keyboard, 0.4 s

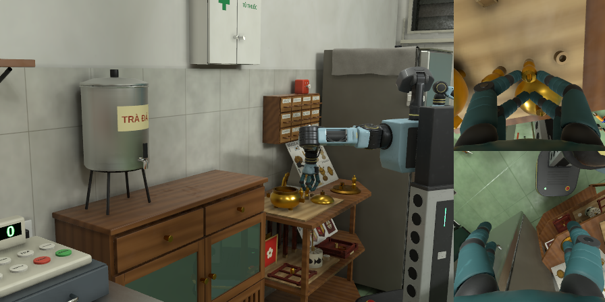R 1090 305 2486, 0 100 0, -93 0 -37, 112, tips 19 -66 131, 19 66 131, -19 66 131, -19 -66 131. L 432 605 2428, 0 100 0, 78 0 63, 19, tips 19 17 131, 19 -18 131, -19 -7 127, -19 8 127. Base. Camera 676, 0 17 99, 100 0 0

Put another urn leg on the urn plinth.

R> a1 L> d1 r26 w1 x16 thumb 0 -4 -2 index 0 9 -5 middle 0 8 -4 ring 0 -7 -3
